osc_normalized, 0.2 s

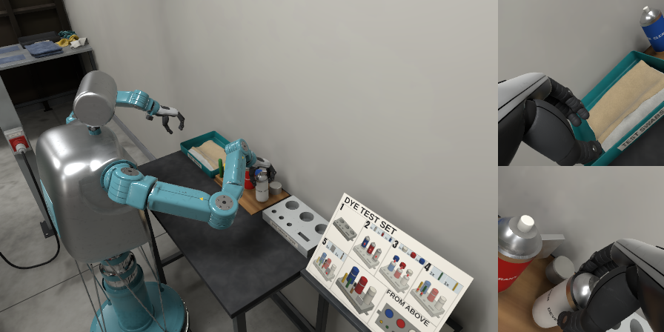R 588 -244 105, 0 0 -100, 99 -14 0, 45, tips 15 17 124, 21 77 125, 4 77 125. L 460 230 191, 14 -1 -99, -99 9 -14, 33, tips 15 -23 124, 21 -71 125, 4 -71 125. Base. Camera -149 -1219 1038, 47 67 -57, 80 -60 -4

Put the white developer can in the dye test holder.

[0.000, 0.000, 0.000, 0.000, 0.000, 0.000, 0.38, 0.004, 0.036, -0.011, -0.004, -0.027, -0.006, 0.005, -0.024, -0.003, 0.000, 0.000, 0.000, 0.000, 0.000, 0.000, 0.31, 0.000, 0.000, 0.000, 0.000, 0.000, 0.000, 0.000, 0.000, 0.000, 0.000, 0.000, 0.000]
